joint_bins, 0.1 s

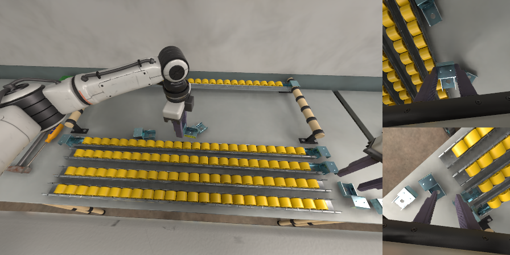R joints 49 100 -67 117 88 -71 65, 303 -479 64, 0 0 -100, 73 68 0, 45. L joints 72 21 -77 93 73 -96 -31, 458 55 72, 1 -2 -100, 98 -19 1, 40. Torso joints 386. Base. Head 3 54. Camera 143 4 524, 58 3 -81, 5 -100 0

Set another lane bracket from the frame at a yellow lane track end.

134 134 119 131 128 131 100 89 126 145 131 140 130 128 127 0 128 128 128 128 128 128
